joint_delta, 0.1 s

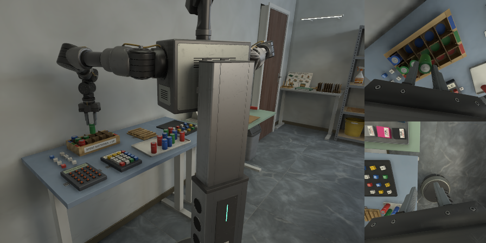R joints 111 62 -121 125 -74 1 22, 403 -400 219, 0 1 -100, -78 -63 0, 42. L joints 96 41 -121 74 -65 12 102, 583 424 148, 0 0 -100, -39 -92 0, 32. Torso joints 872. Base. Camera -767 511 545, 85 -43 -30, -45 -89 1

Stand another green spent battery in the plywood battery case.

R500500500500500500499500 L458490501472529489491488 B500500500
